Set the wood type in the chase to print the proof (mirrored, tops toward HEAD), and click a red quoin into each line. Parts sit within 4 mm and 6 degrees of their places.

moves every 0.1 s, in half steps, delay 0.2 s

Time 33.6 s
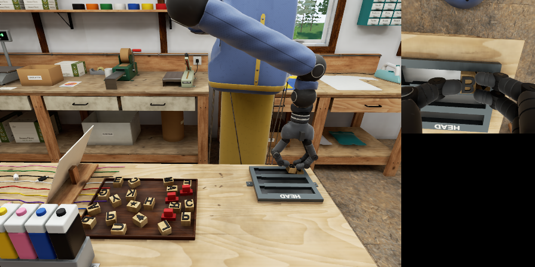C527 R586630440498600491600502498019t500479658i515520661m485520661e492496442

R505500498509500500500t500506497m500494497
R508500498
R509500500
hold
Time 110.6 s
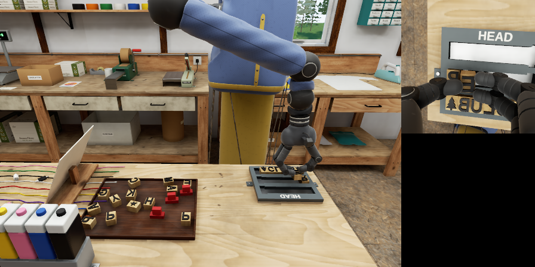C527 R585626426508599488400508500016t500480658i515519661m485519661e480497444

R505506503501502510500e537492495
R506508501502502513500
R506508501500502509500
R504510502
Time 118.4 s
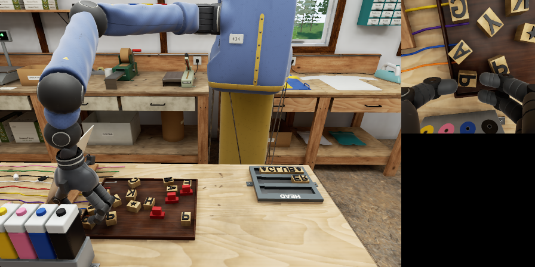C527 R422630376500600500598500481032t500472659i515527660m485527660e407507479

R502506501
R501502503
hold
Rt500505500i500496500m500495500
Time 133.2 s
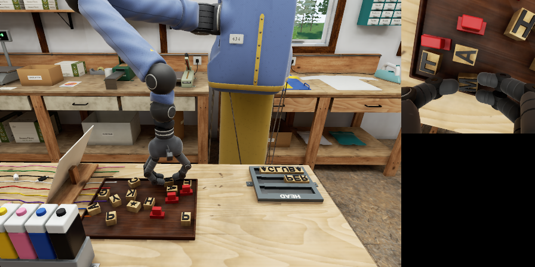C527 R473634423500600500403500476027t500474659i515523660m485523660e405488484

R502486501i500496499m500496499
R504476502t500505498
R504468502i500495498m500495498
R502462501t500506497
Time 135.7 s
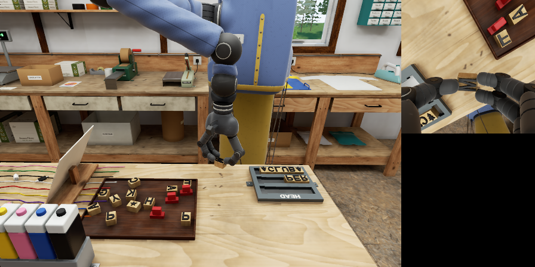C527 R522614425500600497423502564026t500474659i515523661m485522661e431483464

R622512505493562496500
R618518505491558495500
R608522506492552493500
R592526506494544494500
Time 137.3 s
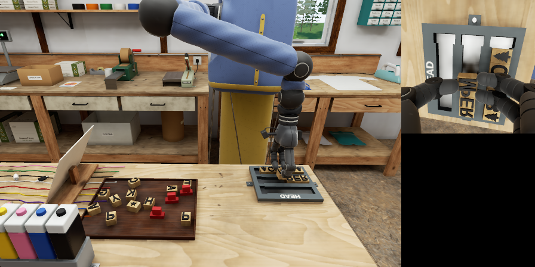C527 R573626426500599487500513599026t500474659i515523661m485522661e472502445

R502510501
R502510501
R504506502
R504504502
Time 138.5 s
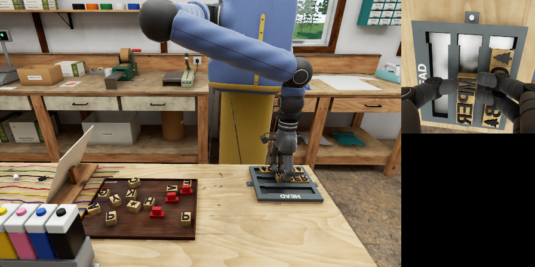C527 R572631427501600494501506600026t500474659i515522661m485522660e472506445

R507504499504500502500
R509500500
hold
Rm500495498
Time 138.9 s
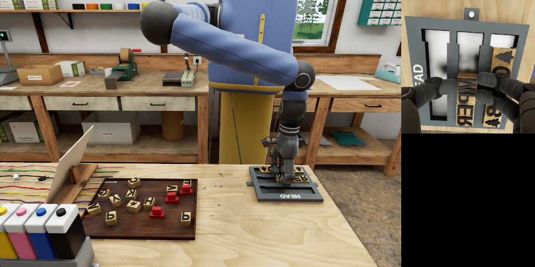C527 R573632426501600500501500600026t500474659i515522661m485522660e473508444

Rt500504498i500498499m500498499
Rt500499500i500501500m500501500
Rt500498500i500502500m500502500
R504500502t500496500i500503500m500503500
Rt500498500i500504500m500504500
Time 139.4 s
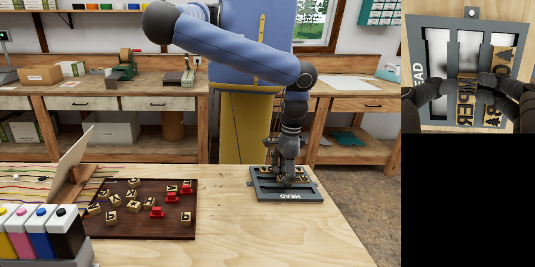C527 R574632426500600500501500600026t500474659i515522661m485522661e474508444

R502498501
Rt500501499
hold
hold
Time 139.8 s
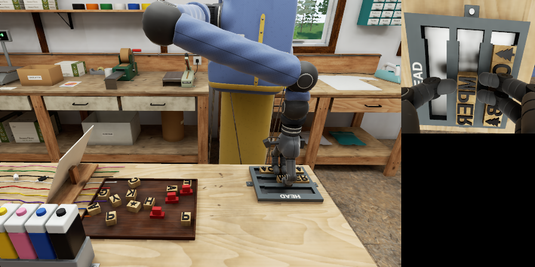C527 R574632426500600500501500600032t500471659i515526661m485525661e474508444

hold
Ri500500499
hold
hold
R501500503
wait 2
R502496501t500501500m500499499
R500486500t500505500i500495500m500495499
R494472499500498500500m500495500e492476502
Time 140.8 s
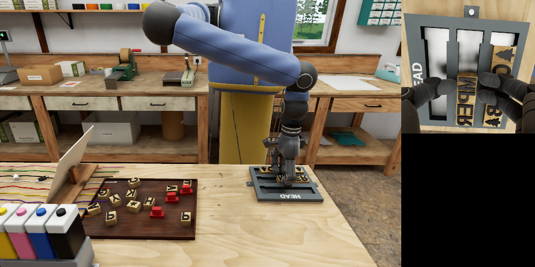C527 R574632427500600500501500600032t500472658i515526660m485526660e474508444

R474460497t500504500m500495500e478438506
R452452492500498500500t500503500i500495500m500495500e461424513
R425446487500496500500i500495500m500496500e436436522
R402452484500494500500t500503500e413456530
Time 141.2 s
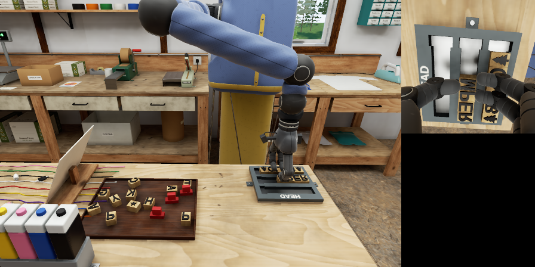C527 R571628426500600500500500600023t500477658i515522660m485522660e472502445

R388460480t500499500i500500501m500500501e400466537
R383470478502496501500t500501499i500499499m500498499e404476539
R382480479502494501500t500502500i500499500m500499500e409480542
R382486479501494503500t500502499i500498499m500498499
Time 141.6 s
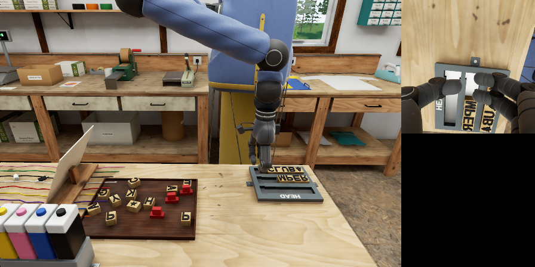C527 R548617422501600499496501600018t500478658i515518660m485518660e455490451

R380494478499496502500t500504499i500497499m500497499
R382500479500496500500t500501500i500500501m500501500
R382508479502496501500t500500501i500501501m500501501e428498545
R388512480501496503500
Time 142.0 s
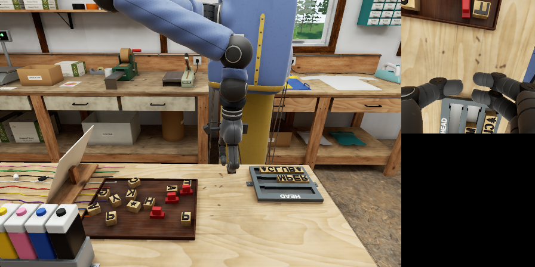C527 R522615417501600500492500600012t500481657i515516659m485516659e435486461

R404516485499496502500
R421520487499496502500e449530532
R439524490
R456524492
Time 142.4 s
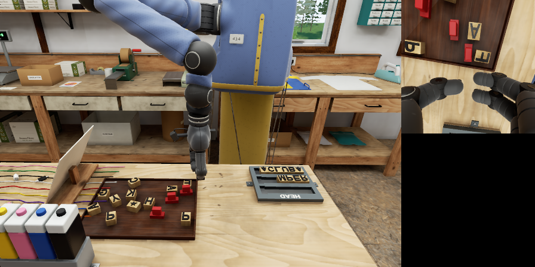C527 R498619412501600500489500599014t500481658i515517660m485517660e420486470

R478518495
R491512500
R499506502
hold
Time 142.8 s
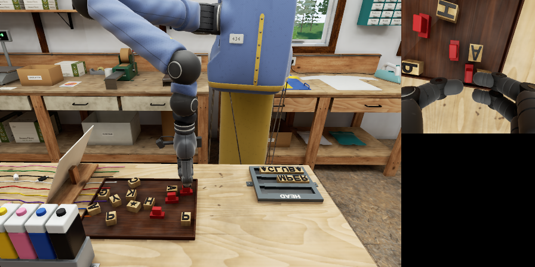C527 R490624411500600500488500599014t500481658i515517660m485517660e415491474

hold
R503506504
R504514505498498499500
R504518505
R503516504500500500500
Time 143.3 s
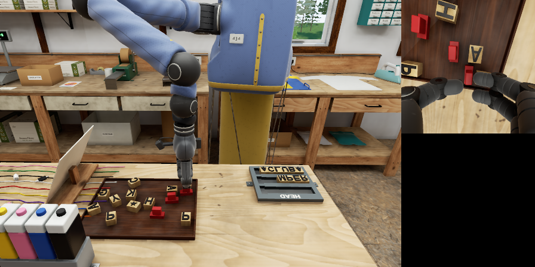C527 R490625411500600500488500599014t500481658i515517660m485517660e415492474

R501514503
R502510501
R502506501
R502502501
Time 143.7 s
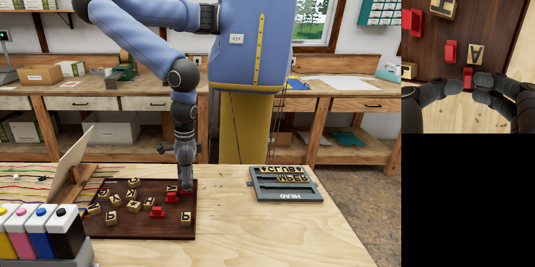C527 R490629411500600500488500599014t500481658i515517660m485517660e415495473

hold
Rt500504500i500496500m500496500
Rt500505500i500495500m500495500
Rt500505500i500495500m500495500
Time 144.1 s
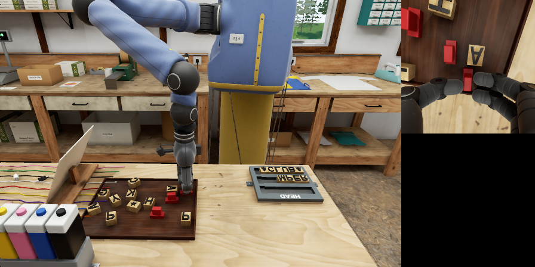C527 R490630411500600500488500599014t500481658i515517660m485517660e415496473

Rt500504500i500495500m500495500
Rt500501499i500498499m500498499
Rt500506495i500494496m500495496
Rt500510493i500491494m500491494
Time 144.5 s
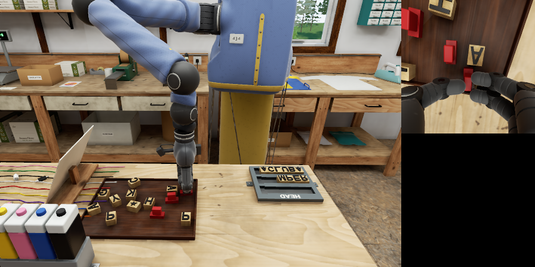C527 R490630411500600500488500599007t500484659i515514661m485514661e415496473

Rt500512492
Ri500490495m500490495
R504494502
R504488502
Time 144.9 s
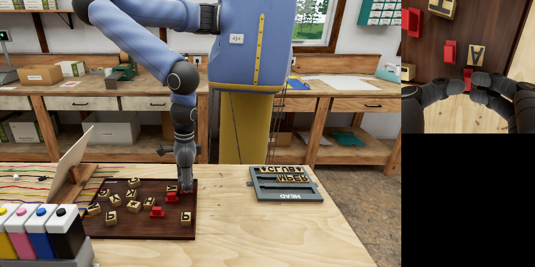C527 R490630411500600500488500599007t500484659i515513660m485513660e415496473

R502476501
R502466501
R502460501
R504462502
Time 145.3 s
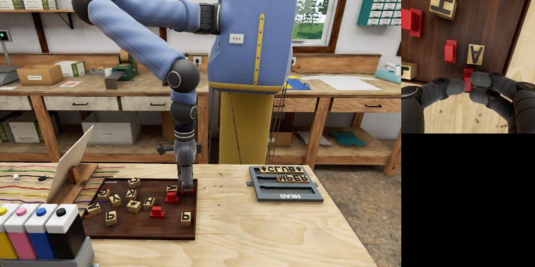C527 R490628411500600500488500599007t500484659i515513660m485513660e414495474

R504476502
hold
hold
R502496501500516500500
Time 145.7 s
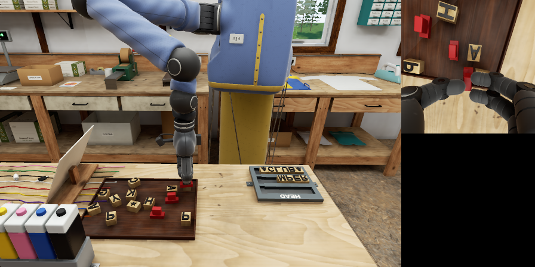C527 R490622411500600500488500599007t500484659i515513660m485513660e414491475

R502492501500534500500e500506500
R501490498500548500500e500506500
R500490496501556503500
R499490490501564503500
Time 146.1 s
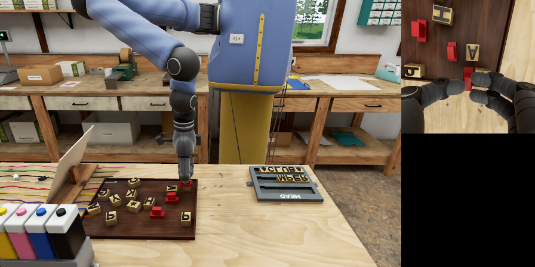C527 R490621411500600500500500600007t500484659i515513660m485513660e413491475

R498492487501570503500
R496496486501574503500
R498500487499574502500e508502493
R499502488498574504500e515486490
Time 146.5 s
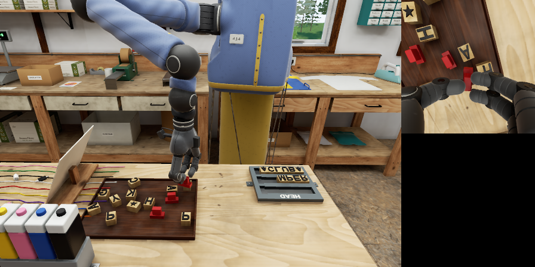C527 R489620409499600501545500589007t500484659i515513660m485513660e413494475

R500502491498572504500e512498491
R500504496499568502500e502516496
R499506497499562502500
R500506500499552502500e502516496
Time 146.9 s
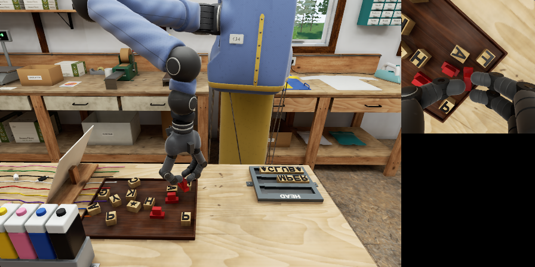C527 R488620406498600501582501558007t500484659i515513660m485513660e415493473

R502508501499540502500e511492492
R504516502499522502500e511490492
R504524502500508500500
R501526503
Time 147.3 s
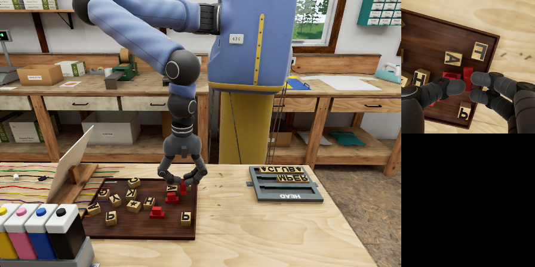C527 R488623406498600501599502515007t500484659i515513660m485513660e416494472

R500522500
R502516501
R504510502
hold
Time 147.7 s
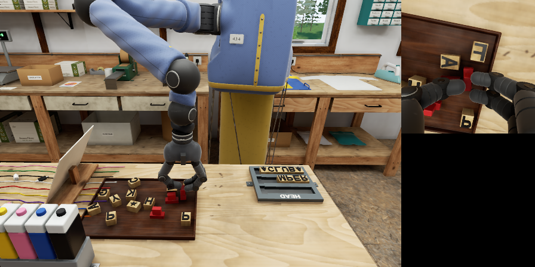C527 R488628406498600502599502512007t500484659i515513660m485513660e417497471

R504498502t500510494i500492496m500493496
Rt500503498i500497499m500497499
R502498501t500499500i500501500m500501500
Rt500498500i500502500m500502500
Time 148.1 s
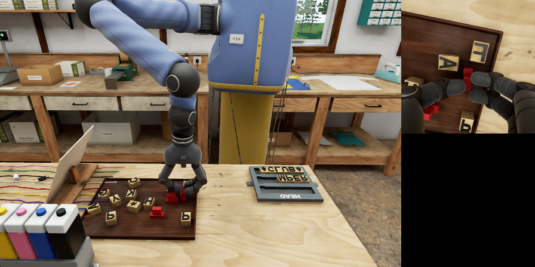C527 R488630406498600502599502512007t500484659i515513660m485513660e417498471

Rt500496500i500504500m500504500
Ri500504500m500504500
Rt500498500
hold
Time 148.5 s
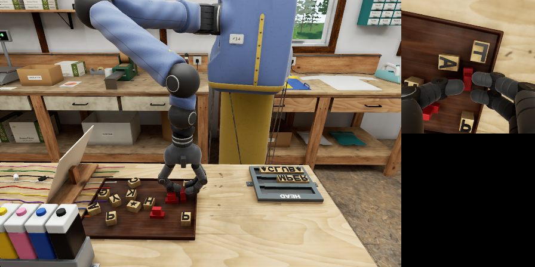C527 R488630406498600502599502512012t500481659i515516661m485516660e417498471

hold
R504492502t500501500
R504486502
R502476501
R502470501
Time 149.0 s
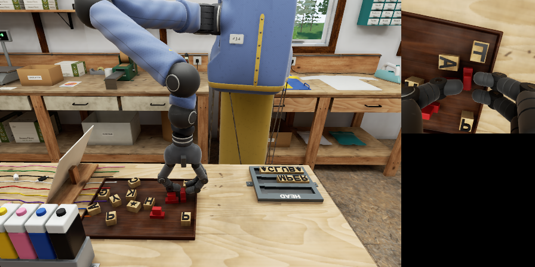C527 R488629406498600501599502512015t500481659i515518661m485518660e417498471

R502478501
hold
hold
R501496503500490500500t500496500i500504500m500504500
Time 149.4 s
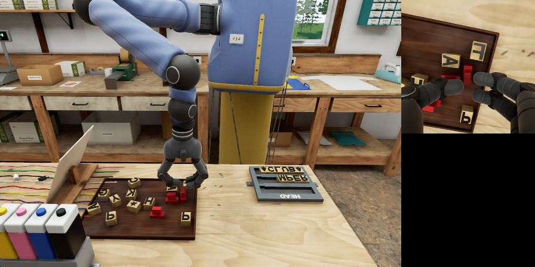C527 R488625406498600501599502512014t500481659i515518661m485518660e416495472

R501494503500478500500t500491500i500509500m500509500e503490499
R500492504500464500500
R500492504501450498500
R495492504501440498500
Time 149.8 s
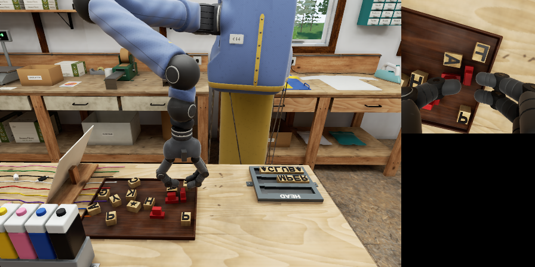C527 R487625406498600501597502523025t500475659i515523661m485523660e417494472

R492492507501432498500e497480505
R492492507499424497500e500476504
R493494508499418497500e499472506
R493496510501414498500
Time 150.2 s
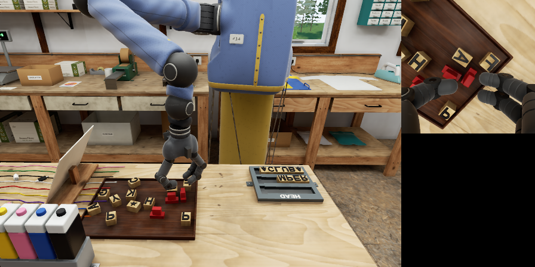C527 R486624407499600501576500565032t500472659i515526661m485526661e416490473

R491494509501412498500
R491496509499410497500e502472505
R491496509498406499500e505472503
R491496509500406500500e506474501
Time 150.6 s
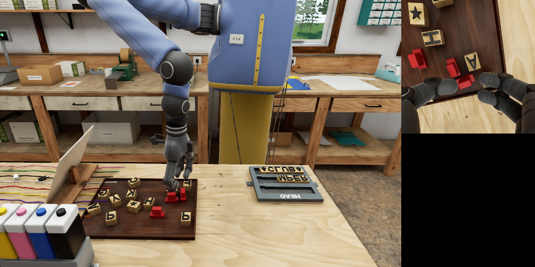C527 R484623408500600501522500598032t500472659i515526661m485526661e416484474

R492498507500408500500e509474500
R492500507500408500500
R491500509500410500500
R492500507501414498500e482520508
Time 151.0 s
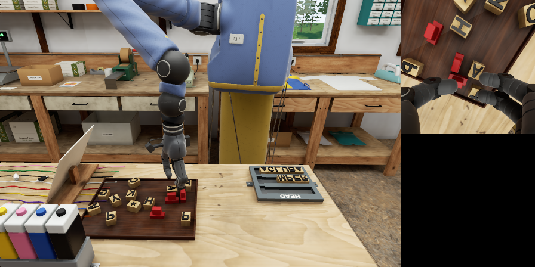C527 R481624410500600500454500589032t500472659i515526661m485526661e418476475

R493502508501418498500e463552514
R491506509500422500500e463558514
R492504507500428500500e483532507
R496504507500438500500
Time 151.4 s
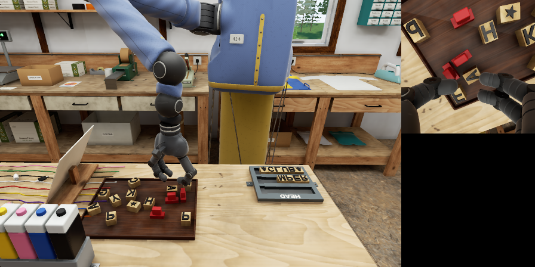C527 R480624411500600500414500550032t500472659i515526661m485526661e415479476

R500502504500446500500e495512502
R501502503500460500500e489524503
R499502502500476500500
R498502504500488500500e495514502
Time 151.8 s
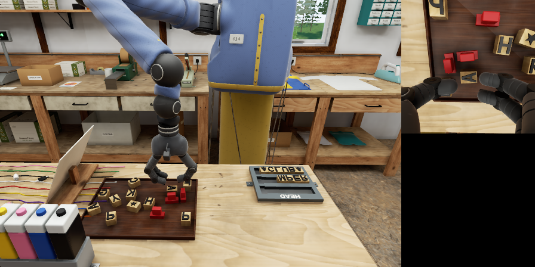C527 R478626412500600500400500501032t500472659i515526661m485526661e412482478

hold
hold
hold
hold
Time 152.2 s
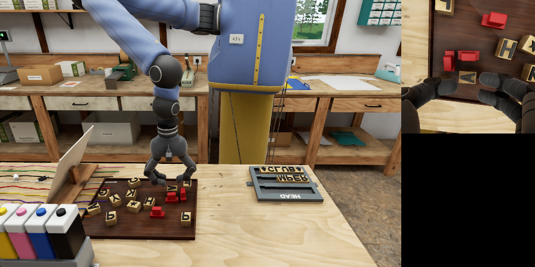C527 R477627412500600500400500493032t500472659i515526661m485526661e411485478

R504508502
R504518502
R502522501499500502500
R502520501
R503518504
